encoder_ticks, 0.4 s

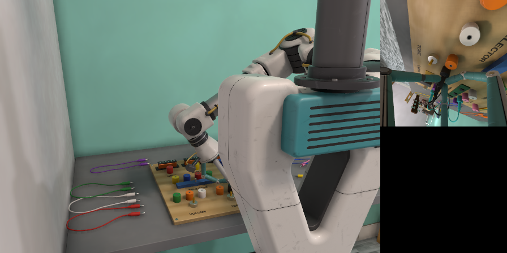R joints 103 14 -122 108 95 -94 96, 492 -133 26, -7 -57 -82, 99 -12 0, 10, tips 0 -13 165, 5 8 165, -9 8 165. Torso joints 334. Base. Camera -292 259 516, 91 -28 -31, -29 -96 -1
3221,2209,658,3272,3131,981,3144,10,0,-13,165,5,8,165,-9,8,165,334,0,0,2048

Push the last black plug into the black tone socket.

3239,2381,710,3394,3071,1119,3112,11,0,-13,165,4,9,165,-9,7,165,334,0,0,2048
